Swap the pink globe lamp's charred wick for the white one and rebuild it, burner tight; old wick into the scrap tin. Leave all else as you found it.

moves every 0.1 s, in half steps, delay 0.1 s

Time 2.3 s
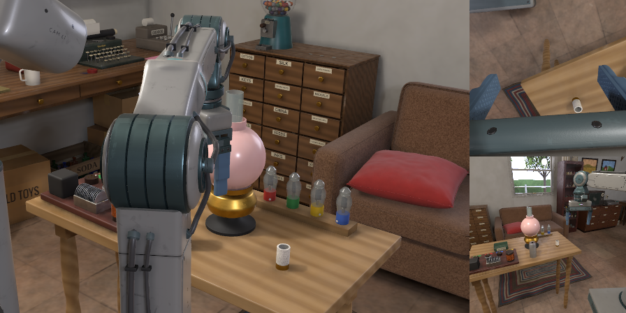C520 R489599478500600500444500583110e481557392

hold
R500496500
R500488500e500488500
R500476500e500474500
R502464499e499462498
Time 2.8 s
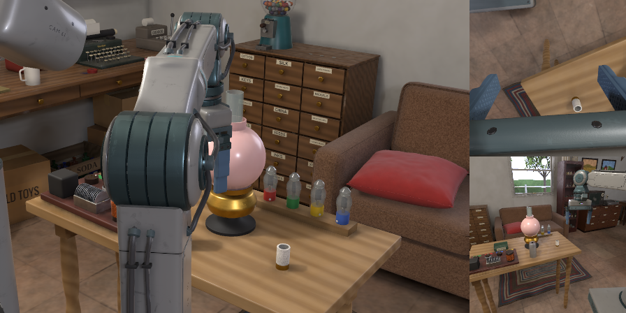C520 R489596478500600500444500583110e481555393

R502454499e500458500
R500446500e501456502
R498446501e501456502
R500452500e500456500
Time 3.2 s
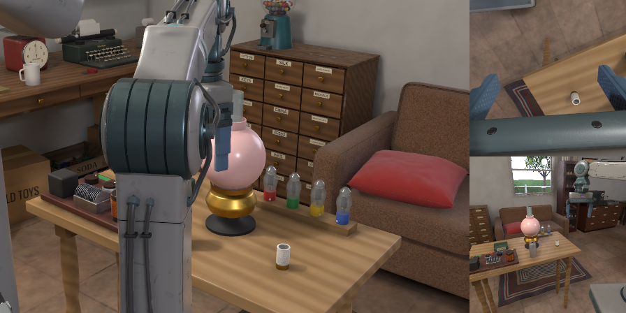C520 R489586478500600500444500583110e481546393

R502458499e500456500
R500458500e500456500
R500456500e500456500
R500456500e500456500
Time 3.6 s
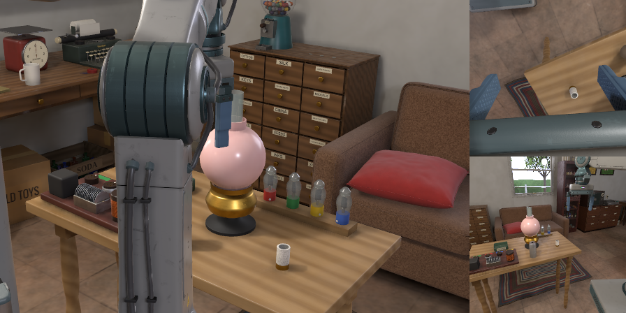C520 R489576478500600500444500583110e482537393

R500456500e500456500
R500456500e500456500
R500458500e500456500
R502458499e499456498
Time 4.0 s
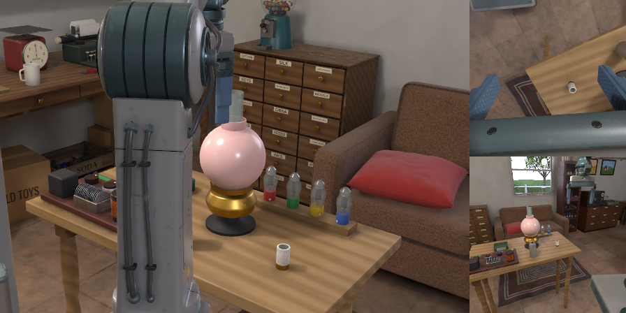C520 R489567478500600500444500583110e482527393

R500458500e499456498
R500458500e500456500
R500456500e500456500
R500460500e499456498
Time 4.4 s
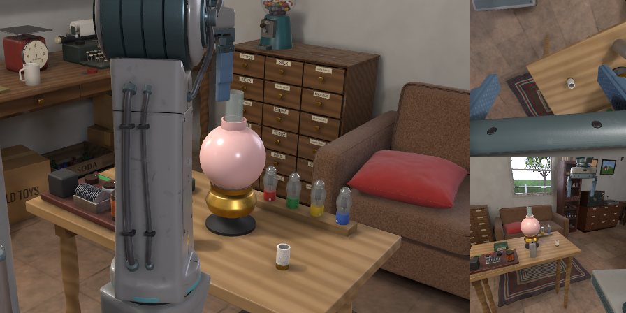C520 R489558478500600500444500583110e481518393

R500468500e498456497
R499482498e498472497
hold
hold
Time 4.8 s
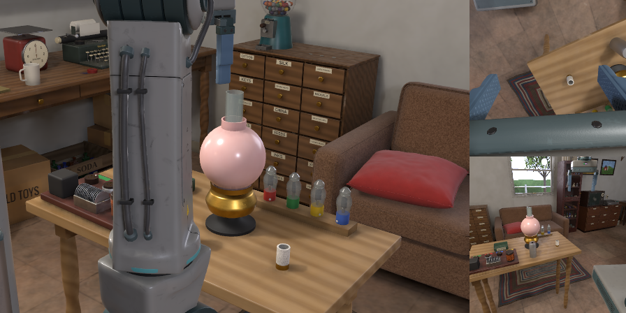C520 R489554478500600500444500583110e481512392

hold
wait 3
R503500501 B500500501
B500500502
B500500503
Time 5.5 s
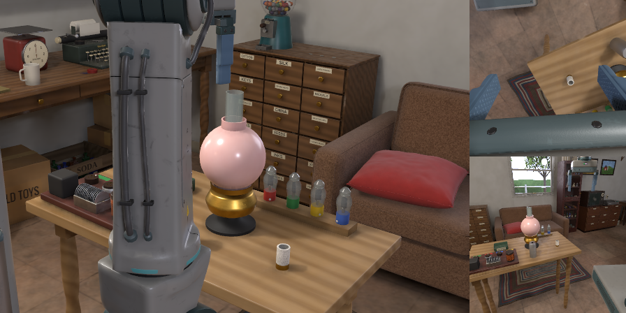C520 R489554478500600500444500583110e481512392

R502498499 B500500504
R503498498500502500500 B500500505
R505498497 B500500506
R506500498500502500500 B500500507
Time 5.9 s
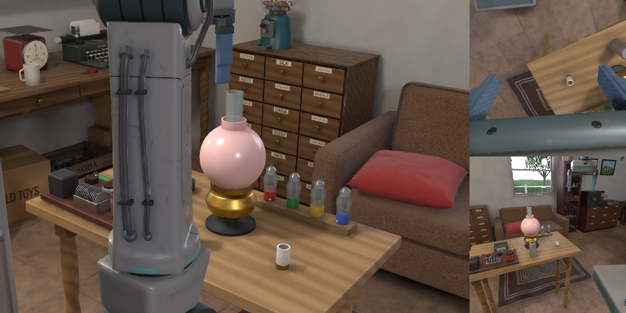C520 R488554478500600500444500583110e481512392

R506500498 B500500508
R509500499500502500500 B500500508
R511500498500504500500 B500500509
R512500497 B500500509
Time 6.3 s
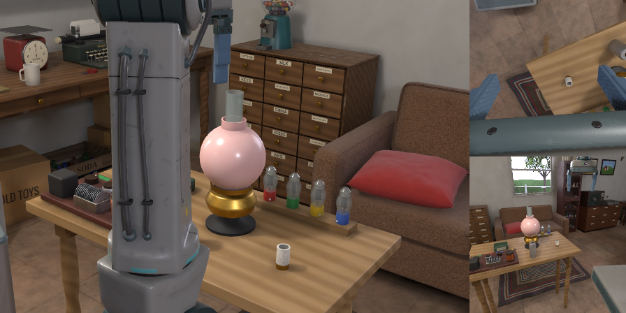C520 R488554479500600500443500582110e481512393

R512500497500504500500 B500500511
R512498497 B500500511
R514498496500504500500 B500500512
R515500498500504500500 B500500512
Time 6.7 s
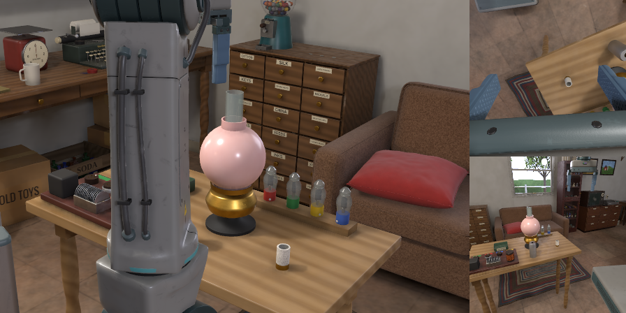C520 R487554478500600500443500582110e480512393

R517500496500506500500 B500500514
R518500498 B500500514
R518500495500504500500 B500500515
R521500496500506500500 B500500515
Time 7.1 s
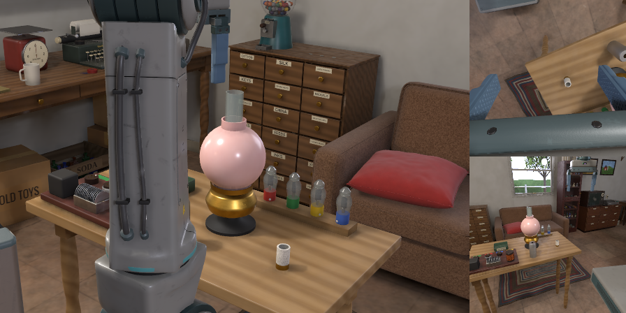C520 R487554479500600500442500581110e480512393

R521500496500506500500 B500500517
R521498496500506500500 B500500517
R523500495500506500500 B500500518
R523500495500508500500 B500500518
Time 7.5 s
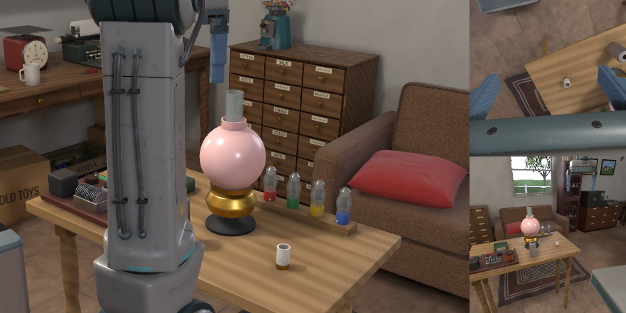C520 R486554479500600500442500581110e479512393

R524500497500508500500 B500500519
R526498496500508500500 B500500519
R527500495500508500500 B500500520
R527500495500508500500 B500500521
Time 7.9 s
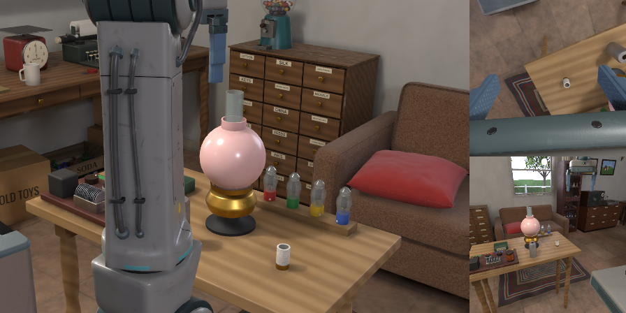C520 R486554479500600500442500582110e478512393

R527500495500506500500 B500500522
R529500493499506498500 B500500522
R531500492499508498500 B500500522
R532500494500510500500 B500500522
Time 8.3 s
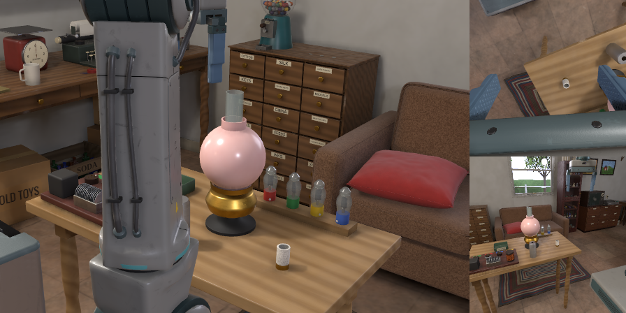C520 R485554479500600500441500581110e478512393

R532500494500510500500 B500500523
R532500494500508500500 B500500523
R532500494500508500500 B500500524
R532500494500510500500 B500500524
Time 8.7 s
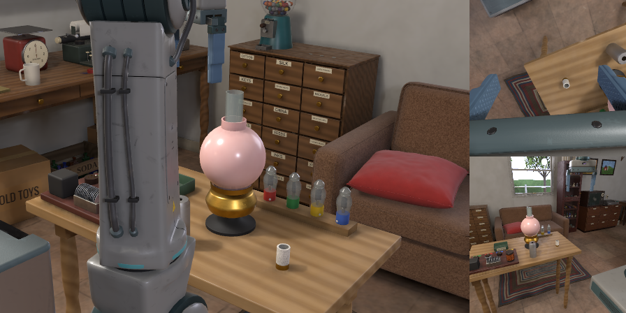C520 R485554479500600500441500581110e477512393

R532498494500510500500 B500500525
R533498493500510500500 B500500525
R536500494500510500500 B500500525
R536500494500510500500 B500500525
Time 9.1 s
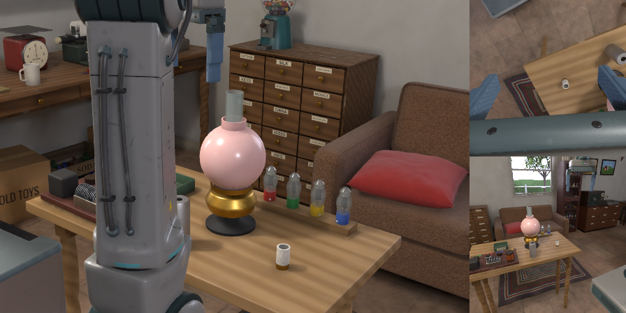C520 R485554479500600500441500581110e476512393

R536500494500510500500 B500500526
R535500492502510499500 B500500526
R536500494502510499500 B500500526
R536500494499510498500 B500500526
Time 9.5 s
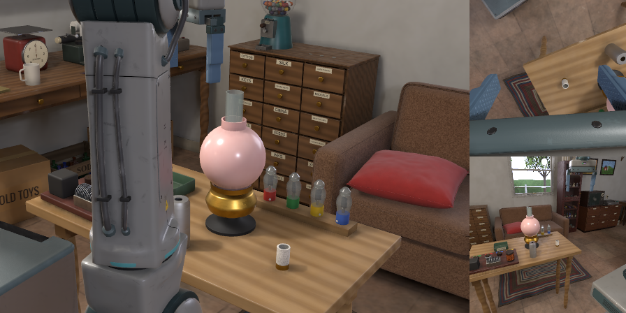C520 R485554479500600501441499581110e475512393

R537500495499510498500 B500500527
R536500494500510500500 B500500527
R538500493500510500500 B500500526
R538500493500510500500 B500500526
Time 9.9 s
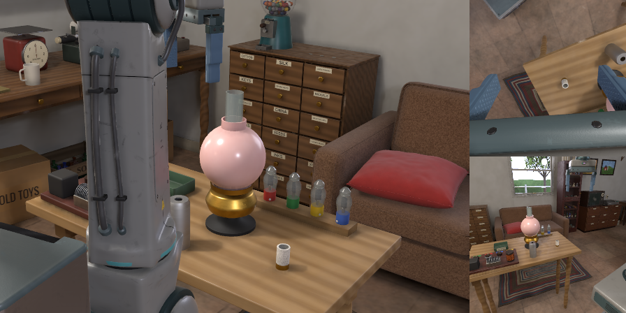C520 R485554479500600500440500580110e474512393

R539500494500512500500 B500500526
R536500494500512500500 B500500527
R536500494500510500500 B500500527
R538500493500510500500 B500500527
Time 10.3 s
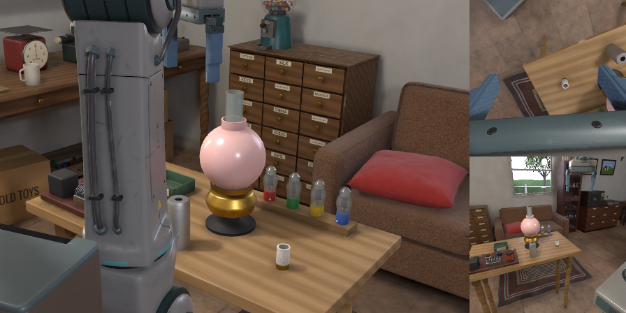C520 R485554479500600500441500581110e473512394

R538500493500510500500 B500500526
R538500493500510500500 B500500526
R538500493499510498500 B500500526
R536500494499510498500 B500500526
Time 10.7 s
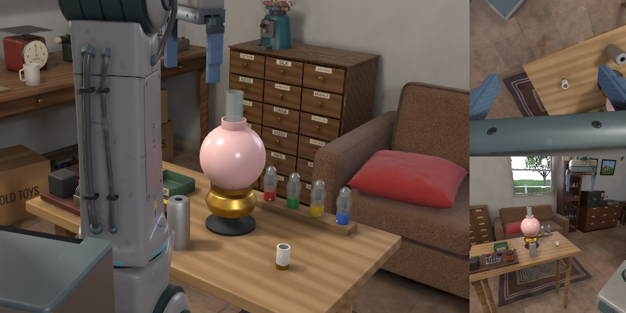C520 R485554479500600500440500580110e473512394

R536500494500510500500 B500500525
R536500494500512500500 B500500525
R536500494500510500500 B500500525
R536498494500510500500 B500500525
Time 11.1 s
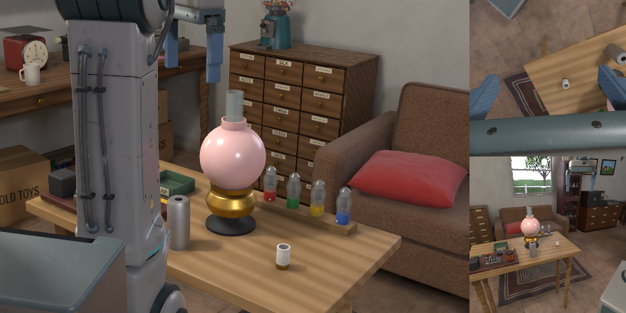C520 R485554479500600500441500581110e472512394

R536498494500510500500 B500500525
R535500495500510500500 B500500524
R535500495500510500500 B500500524
R533500493500510500500 B500500523
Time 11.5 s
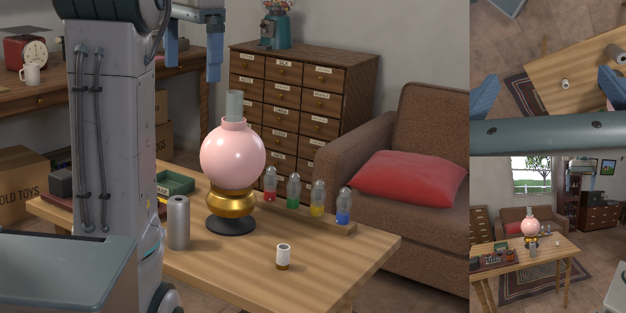C520 R485554479500600500441500581110e471512394

R533500493500510500500 B500500523
R533500493500510500500 B500500523
R533500496500508500500 B500500522
R532500494500508500500 B500500521
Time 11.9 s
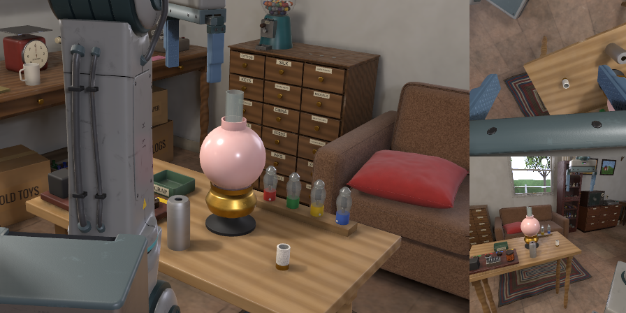C520 R485554479500600500441500581110e471512394

R532500494499510498500 B500500521
R532500494499510498500 B500500521
R528500496500508500500 B500500520
R529500493500508500500 B500500519
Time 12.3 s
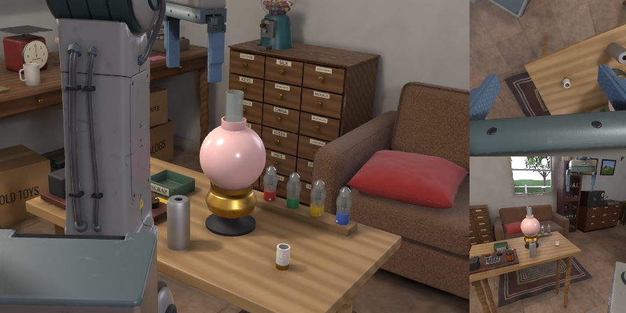C520 R485554479500600500442500581110e470512394

R529500493500508500500 B500500519
R527500495500508500500 B500500518
R526500496500506500500 B500500517
R526500496502506499500 B500500517
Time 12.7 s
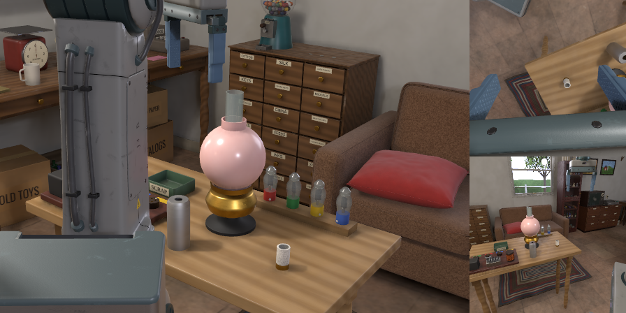C520 R486554479500600500442500581110e470512394

R526500496502508499500 B500500516
R523500495500508500500 B500500516
R524500497500506500500 B500500514
R524500497500506500500 B500500514
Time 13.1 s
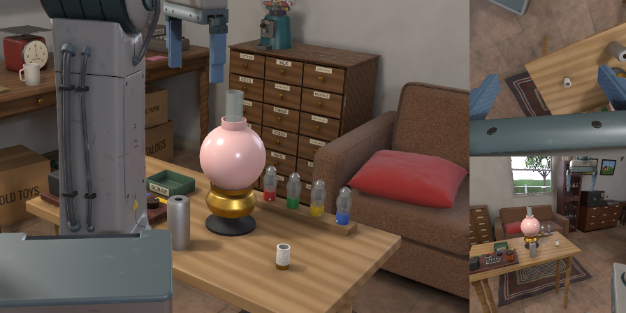C520 R486554479500600500442500582110e469512394

R521498496500506500500 B500500513
R519500497500506500500 B500500513
R518500498500504500500 B500500512
R517500496500504500500 B500500511
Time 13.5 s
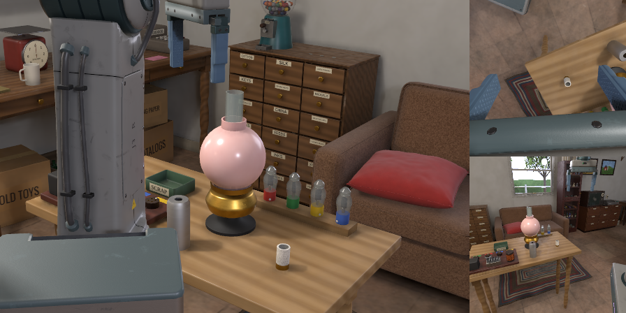C520 R487554479500600500442500582110e469512394

R517500496500506500500 B500500510
R517500496 B500500509
R515500498500504500500 B500500508
R514500496500504500500 B500500508
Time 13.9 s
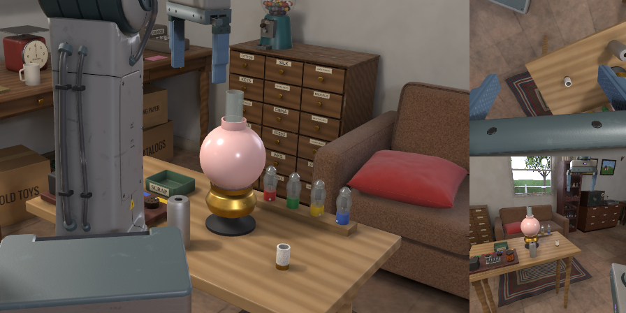C520 R487554479500600500443500582110e469512394

R512500497500504500500 B500500507
R511500498 B500500506
R509500499500502500500 B500500505
R509500499 B500500505
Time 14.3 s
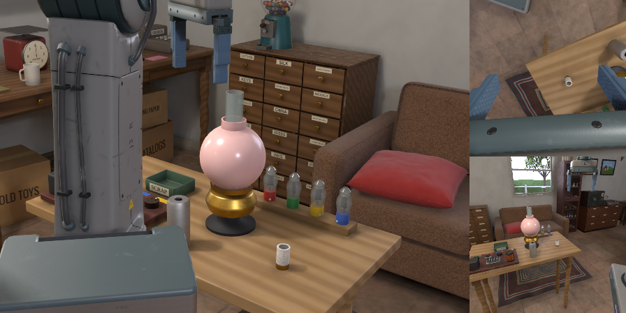C520 R488554478500600500443500582110e468512394

R508500497500502500500
R506500498499502498500 B500500502
R506500498499502498500 B500500501
R504500500500502500500
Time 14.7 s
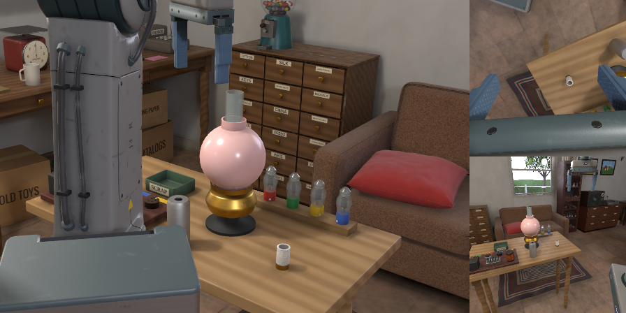C520 R488554478501600500443500582110e468512395

R504498500
hold
R502500499
hold
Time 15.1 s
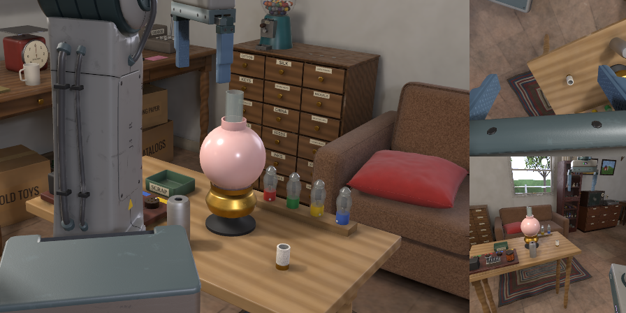C520 R489554478500600500444500583110e468512395

hold
hold
hold
B504500500
B514500500
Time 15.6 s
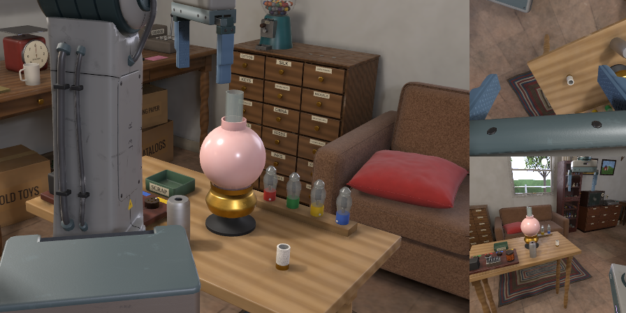C520 R489554478500600500444500583110e468512395

B528500501
B541500501
B551500501
B559500501
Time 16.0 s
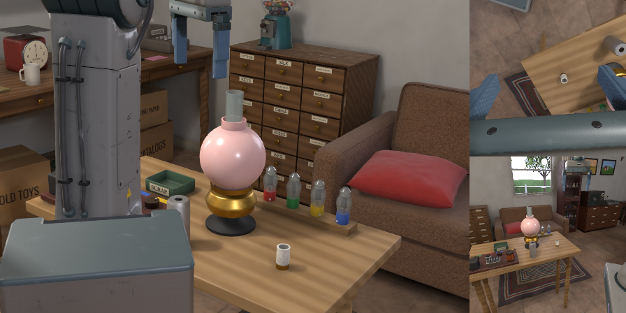C520 R486554490500600500444500583110e465512410

B564500501
B566500501
B566500501
B562500501
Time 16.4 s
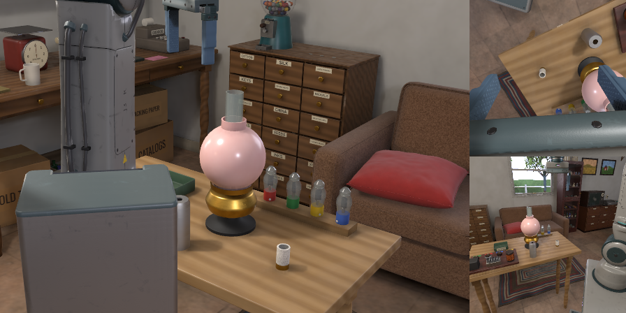C520 R480554517500600500444500583110e459512436

B555500501
B546500500
B535500500
B523500500
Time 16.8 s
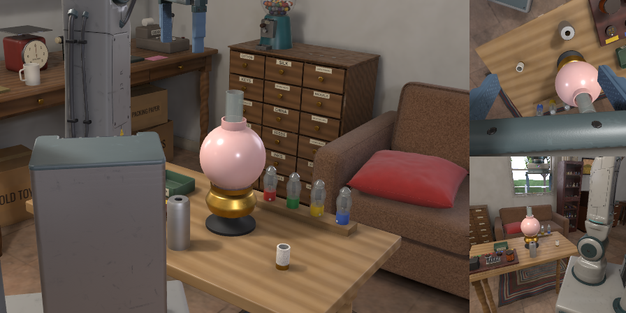C520 R475554538500600500444500583110e455512456

hold
hold
hold
hold
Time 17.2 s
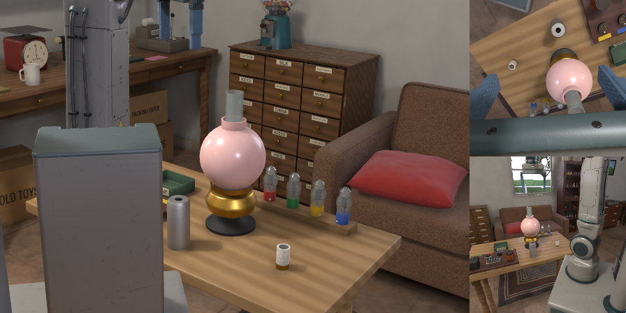C520 R475554542500600500443500583110e454512458

hold
hold
hold
R513518513502486496494
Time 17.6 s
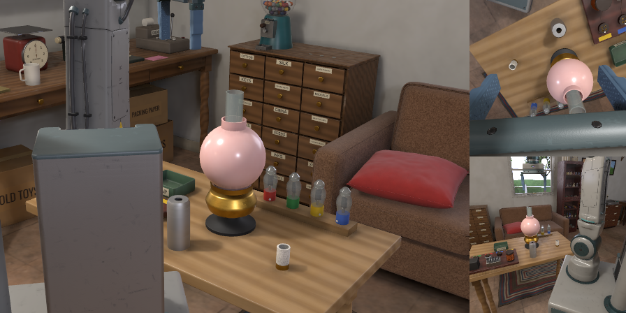C520 R475554542500600500444500583110e454512458

R527536528506474494489
R538548537506468494500
R543552541507466493495
R545556545507464493500
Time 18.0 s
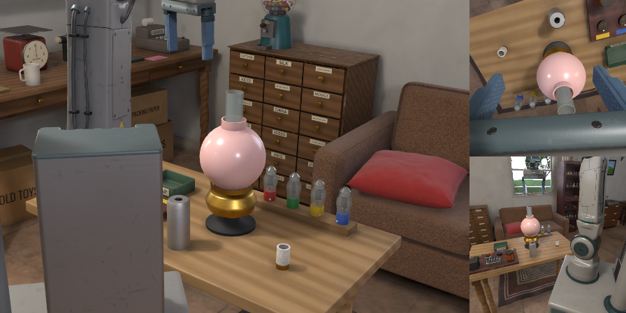C520 R481563549504600505427500569094e455512462

R545558545507464493496
R543558546510464494500
R542556544510466494500
R538548537508468495500
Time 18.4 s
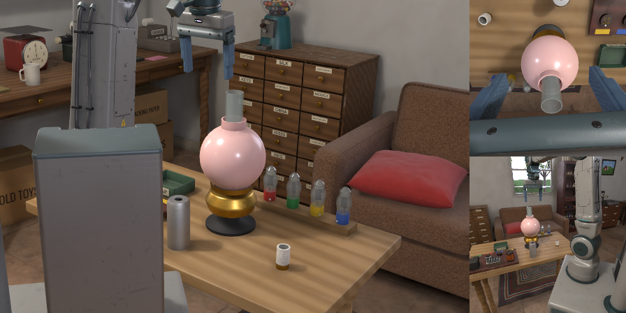C520 R490575559506599512412500548090e456513469

R529540531507474496500
R516522518506484498500
hold
hold
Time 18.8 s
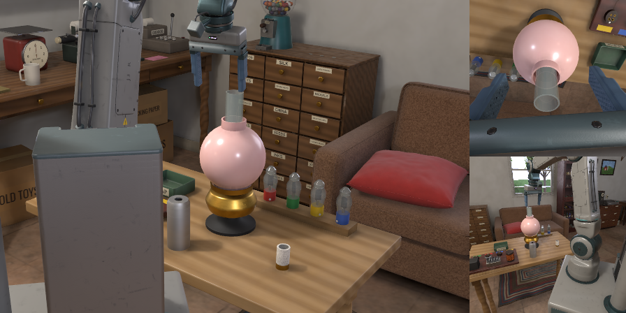C520 R495580563506598517407500536090e458514472

hold
R500500500
hold
R508508512
R519520533498500501500
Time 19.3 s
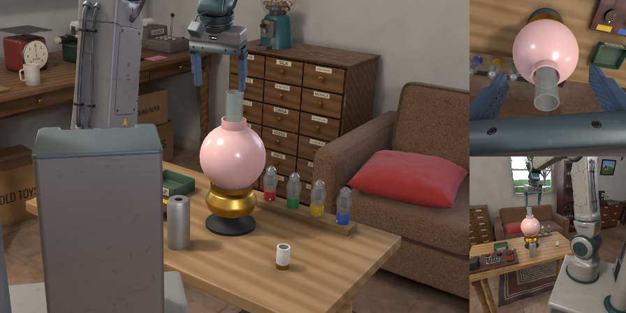C520 R494580563506598517407500536090e458514473

R528532551
R531542556
R528550548498500501500
R523560540
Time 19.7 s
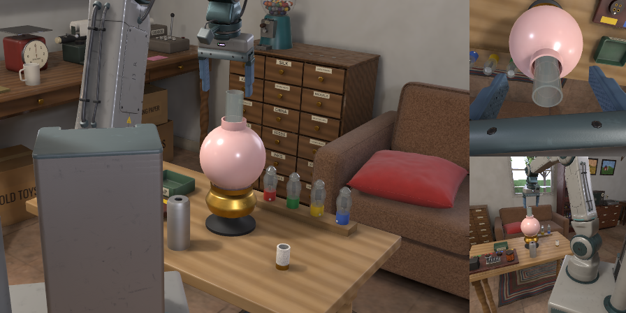C520 R500587573506599516407500536090e461518487

R514566529497500499500
R506564517
R503554508498500501500
R502544503
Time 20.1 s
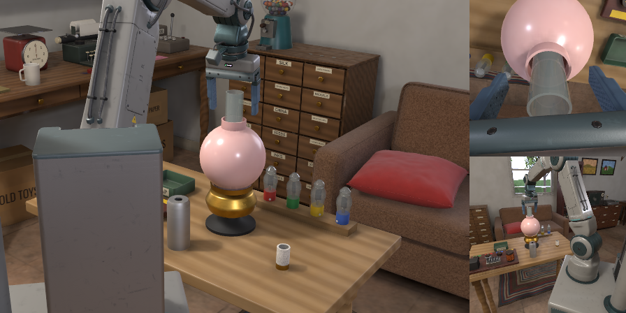C520 R502601579506599514407500536090e463521494

R501530502
hold
hold
hold
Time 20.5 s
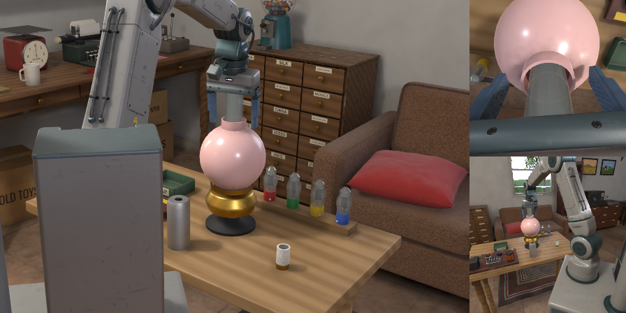C520 R503606579505599513407500536090e463522496

R500500500500500500463
hold
hold
hold
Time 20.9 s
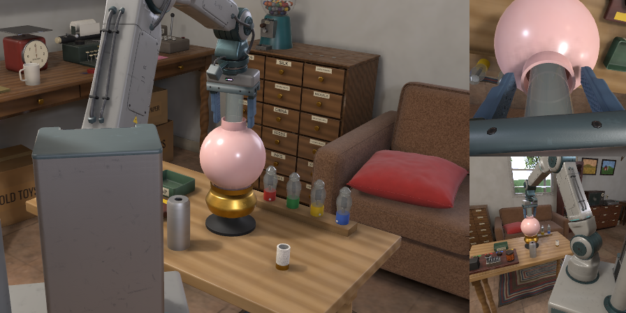C520 R503606579505599513407500536056e463522496

hold
R500500500500500500495
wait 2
R500476500500500500504
R500452500
R502424499
